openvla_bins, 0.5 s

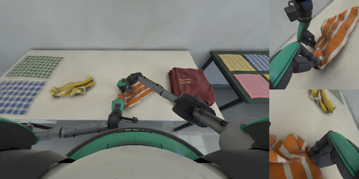R -95 7 740, -1 53 85, -95 -27 16, 0, tips 13 43 121, 22 45 124, 3 45 124, -13 47 122, -28 49 109. L -84 115 632, -1 27 96, 0 96 -27, 0, tips 10 -49 123, 21 -46 124, 6 -56 129, -13 -47 122, -27 -49 109. Base. Head 0 56. Camera 1421, 0 -54 -84

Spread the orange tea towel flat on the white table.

125 123 122 128 128 128 52 125 97 140 131 157 137 126 151 133 128 143 128 127 145 128 128 128 128 128 128 128 0 128 128 128 128 128 128 128 128 128 128 128 128 128 128 128 128 128 128 128 128
